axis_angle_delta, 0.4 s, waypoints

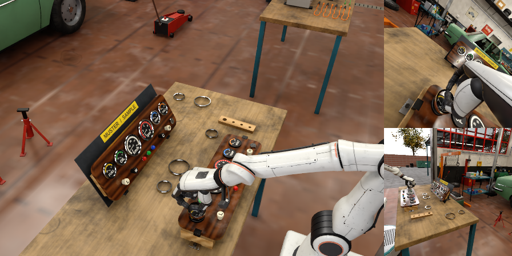R 524 63 84, 12 0 -99, 99 1 12, 0, tips 25 55 154, 27 78 156, 9 64 89, -15 61 79, -31 60 72. Base. Camera 210 843 1114, 29 -72 -62, -92 -40 3

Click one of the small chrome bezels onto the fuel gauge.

position: -0.4 -0.1 -1.4; thumb: 0.0 0.4 -0.2; index: 0.1 -0.5 -0.2; middle: 0.0 -0.1 0.1; ring: 0.0 0.0 0.0; little: 0.1 0.0 0.0
base: 0.0 0.0 0.0
